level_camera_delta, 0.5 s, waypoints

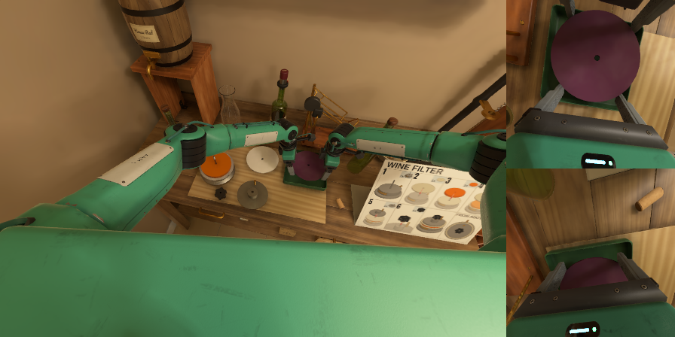R 314 728 456, 1 100 0, -21 0 -98, 101. L 180 732 482, 30 95 -6, -20 0 -98, 100. Base. Head 3 58. Camera 801, 0 85 53, 100 0 0

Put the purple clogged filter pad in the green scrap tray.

R497525509500500501499 L503527506500500499499 B500500500
